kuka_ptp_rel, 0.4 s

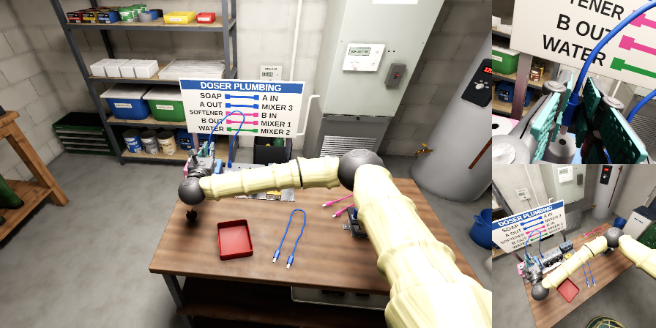R joints 79 23 79 100 -10 94 103, 895 -4 196, 96 -26 -3, -26 -96 0, 15. Torso joints 731. Camera 135 -15 731, 76 -13 -63, -17 -98 0

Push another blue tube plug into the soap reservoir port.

PTP_REL {A1 -0.54, A2 0.10, A3 -0.43, A4 0.09, A5 -0.58, A6 0.18, A7 0.52}
GRIP(0.0)
